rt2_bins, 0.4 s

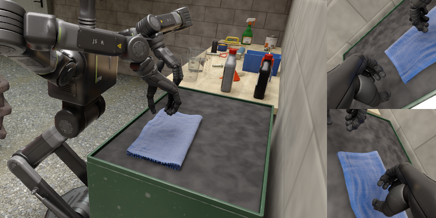R 388 -206 84, -2 -1 -100, 80 60 -2, 30, tips 15 24 124, 21 69 126, 4 70 125, -13 70 121, -28 72 109. L 355 -17 103, -3 0 -100, -99 16 3, 30, tips 15 -24 125, 21 -69 125, 4 -70 125, -12 -70 121, -27 -72 109. Camera 581 -944 438, -22 88 -42, 96 27 7

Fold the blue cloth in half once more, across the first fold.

0 140 173 130 128 126 183 176 128 128 128 128 128 128 128 128 128 128 128 128 128 128 128 121 150 145 128 128 128 174 128 128 128 128 128 128 128 128 128 128 128 128 128 128 128
